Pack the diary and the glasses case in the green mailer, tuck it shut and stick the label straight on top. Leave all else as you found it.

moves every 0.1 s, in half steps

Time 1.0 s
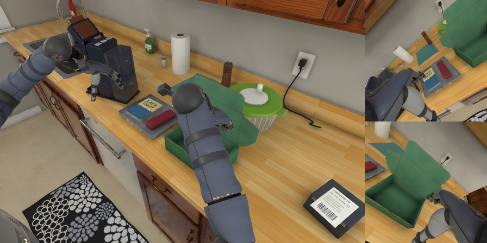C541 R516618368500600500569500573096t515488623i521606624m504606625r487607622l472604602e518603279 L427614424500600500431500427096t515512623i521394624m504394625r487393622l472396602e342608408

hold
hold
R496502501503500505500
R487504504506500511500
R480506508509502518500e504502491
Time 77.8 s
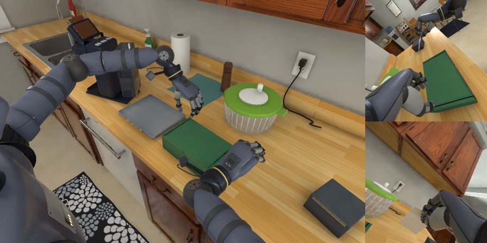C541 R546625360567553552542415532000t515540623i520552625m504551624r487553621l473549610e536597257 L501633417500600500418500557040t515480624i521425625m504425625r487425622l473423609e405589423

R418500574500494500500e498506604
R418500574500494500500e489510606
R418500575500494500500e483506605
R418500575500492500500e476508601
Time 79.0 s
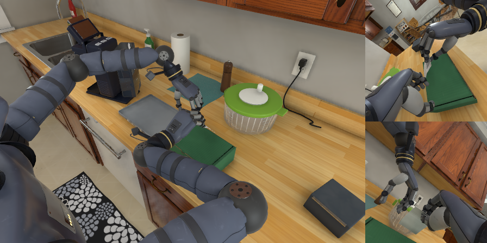C541 R508626394562553558539415536000t515540623i520552625m504551624r487553621l473549610e526601303 L501633417500600500418500557040t515480624i521425625m504425625r487425622l473423609e405589423

R500524498498496498500
R498546498498494498500
R495552493e500524500
R492546490498498500500
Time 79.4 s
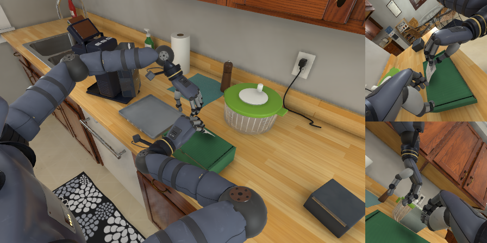C541 R508633393561553559537415538000t515540623i520552625m504551624r487553621l473549610e526605302 L501633417500600500418500557040t515480624i521425625m504425625r487425622l473423609e405589423

R484540487
R481536484 L498502498
R481534482 L504516493502502500500
R483532482 L507530487
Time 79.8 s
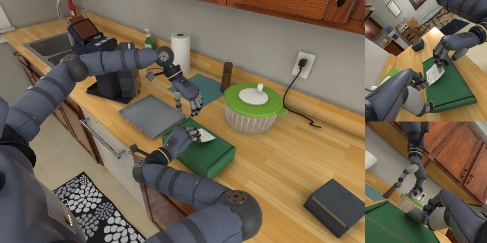C541 R504641390561553559536415539000t515540623i520552625m504551624r487553621l473549610e525610303 L501634417500600500418500558040t515480624i521425625m504425625r487425622l473423609e405590423

R487532485e495514507 L509536484500504500500
R490528490t499504499m500498499 L507530485
R493518495 L504518493500502500500
hold
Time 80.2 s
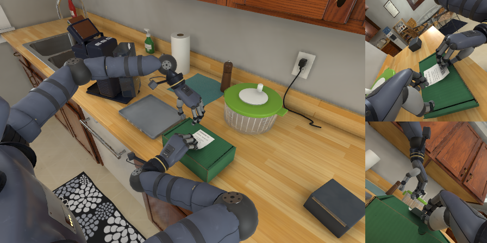C541 R502647388561553559537416539000t514539624i520552625m504551624r487553621l473549610e524613304 L502641414500600500419500559040t515480624i521425625m504425625r487425622l473423609e406593423

hold
hold
hold
L514504480
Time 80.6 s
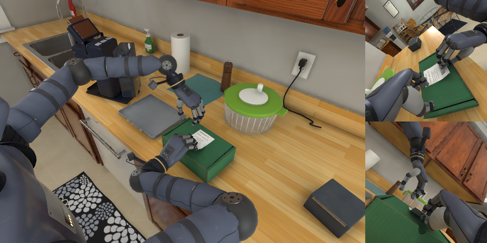C541 R502647388561553559536415539000t514539624i520552625m504551624r487553621l473549610e524613304 L502641414500600500420500559040t515480624i521425625m504425625r487425622l473423609e407593423

L532508461
L545512446e546496483
L550516443e549494479
L538528454
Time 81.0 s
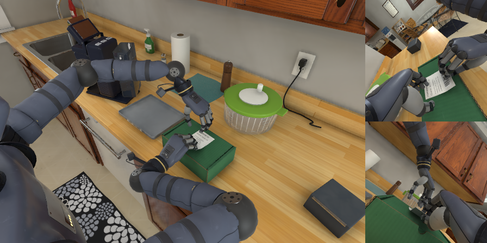C541 R502647388561553559536415539000t514539624i520552625m504551624r487553621l473549610e524613304 L511643404500600500420500559040t515480624i521425625m504425625r487425622l473423609e415592420

L522538474
L508536491
L502526498
L500514500
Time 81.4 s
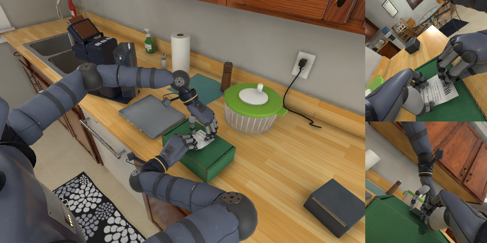C541 R502647388561553559536415539000t514539624i520552625m504551624r487553621l473549610e524613304 L514649401500600500420500559039t515480624i521426625m504426625r487425622l473423609e418595419

hold
L500514502
hold
Rt500504499i500498500
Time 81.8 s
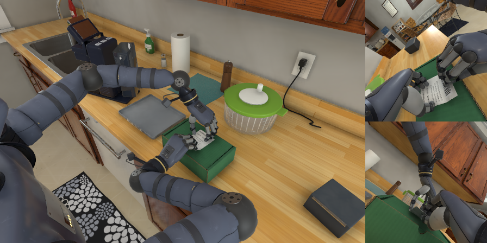C541 R502647388561553559536415539000t514539624i520552625m504551624r487553621l473549610e524613304 L514649401500600500420500559040t515481624i521426625m504426625r487425622l473423609e418595419

R502498502t500501500i500499500m500499500 Li500500501m500499501
R504494503t500499500i500501500m500501500r500501500l500501500 Lt499500501
R505492503t500498500i500502500m500503500r500503500l500503500
R505492505t500497500i500504500m500504500r500504500l500504500
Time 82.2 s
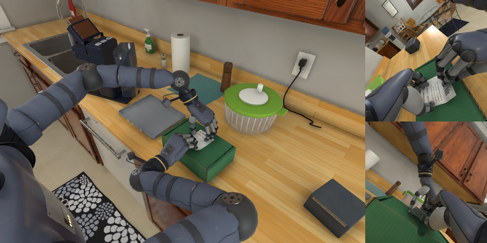C541 R502646388561553559536415539000t514537624i521553625m504552624r487555621l473550610e524613304 L514649401500600500420500559040t515481625i521426626m504426625r487425622l473423609e418595419

R505492505t500496500i500505500m500505500r500505500l500505500 Lt499500500
R503494505t501492500i500510500m500510501r500508500l500515500
R502496500t501492499m500509501r500507500
R498500498t501493499l500509500 Li501499500
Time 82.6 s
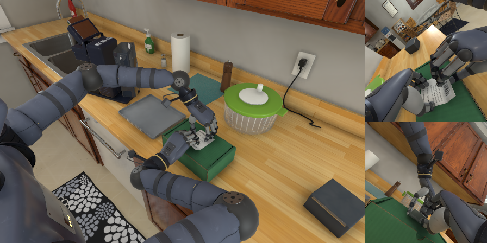C541 R503644389561553559536415539018t514528624i521562625m504561625r487563621l473563610e524612304 L514649401500600500419500559040t515481625i521426626m504426625r487425622l473423609e418595419

Rt501496499m500503500l500503499
R496502497
R496500497l500501500
R495500497t500501500 Li500498500m500498501
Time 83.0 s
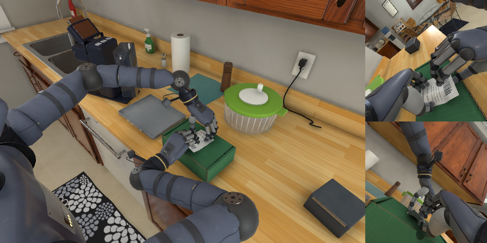C541 R503645388561553559536415539025t516524624i521564625m504564625r487564621l473566609e524612304 L514649401500600500419500559040t515481625i522426626m504426625r487425622l473423609e418595419

Rt500502500 Lt499499499i499498499
R496500497t499503500 Lm499498501
R496500497
Rt499503500 Li500501500
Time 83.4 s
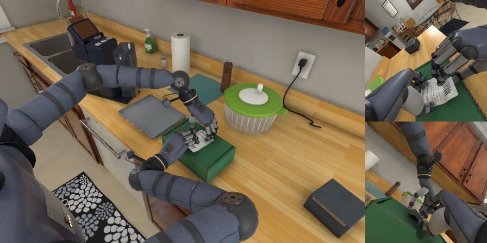C541 R502644388561553559536415539023t516526624i521564625m504564625r487564621l472567609e524612304 L514649400500600500420500559041t515481624i521425625m504427625r487425622l473423609e418595419

R498500498 Lt500496500m500500501
R498500498 Lt501489499i500505500m500502500
R500502498500500500500t500502500 Lt502482497i500508499m500504499
R500502500 Lt501484497
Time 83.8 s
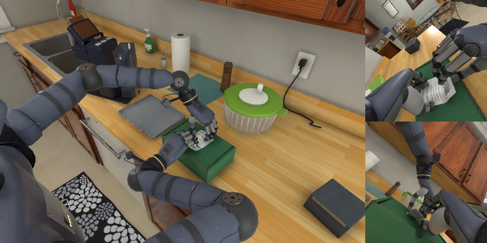C541 R501644387561553559536415539021t515528624i521564625m504564625r487564621l472567609e524612304 L514649401501600500420500559035t515478624i521429625m504427625r487425622l473423609e418595419

R500502500 Lt501491499i500501500m500503500r500507500l500506500
R500500498 L500512500t499500501i500497501
R498500498 Lt499503501i500496501m500501501
R498502498 Lt499504501m500499501
